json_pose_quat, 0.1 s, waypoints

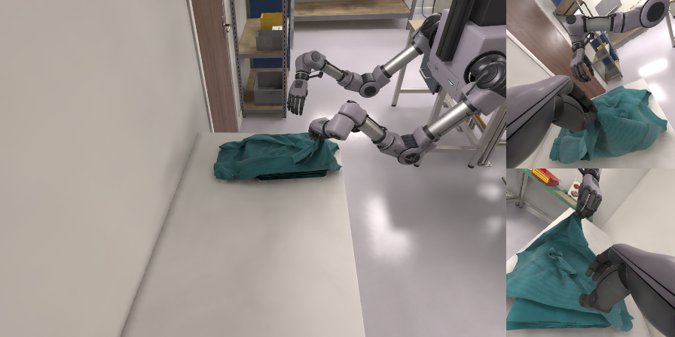R 594 -179 1008, 6 16 -98, 33 93 17, 34, tips 15 22 124, 23 72 125, 5 72 125, -13 71 122, -33 72 110. L 543 82 1038, 6 -27 -96, -24 93 -28, 0, tips 14 -48 121, 21 -57 126, 5 -57 125, -11 -50 122, -29 -52 110. Base. Camera 793 1152 1868, 3 -74 -67, -100 2 -6
{"right": {"position": [0.594, -0.179, 1.008], "rotation": [0.014, 0.172, 0.981, 0.086], "gripper": 0.034, "thumb": [0.015, 0.022, 0.124], "index": [0.023, 0.072, 0.125], "middle": [0.005, 0.072, 0.125], "ring": [-0.013, 0.071, 0.122], "little": [-0.033, 0.072, 0.110]}, "left": {"position": [0.543, 0.082, 1.038], "rotation": [0.015, -0.122, 0.983, -0.138], "gripper": 0.000, "thumb": [0.014, -0.048, 0.121], "index": [0.021, -0.057, 0.126], "middle": [0.005, -0.057, 0.125], "ring": [-0.011, -0.050, 0.122], "little": [-0.029, -0.052, 0.110]}, "base": [0.000, 0.000, 0.000]}

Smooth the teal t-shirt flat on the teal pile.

{"right": {"position": [0.589, -0.175, 1.005], "gripper": 0.032, "thumb": [0.015, 0.025, 0.124], "index": [0.023, 0.071, 0.125], "middle": [0.005, 0.070, 0.125], "ring": [-0.013, 0.068, 0.122], "little": [-0.033, 0.070, 0.110]}, "left": {"thumb": [0.021, -0.080, 0.100], "index": [0.019, -0.032, 0.114], "middle": [0.005, -0.044, 0.119], "ring": [-0.011, -0.051, 0.122], "little": [-0.030, -0.053, 0.110]}}
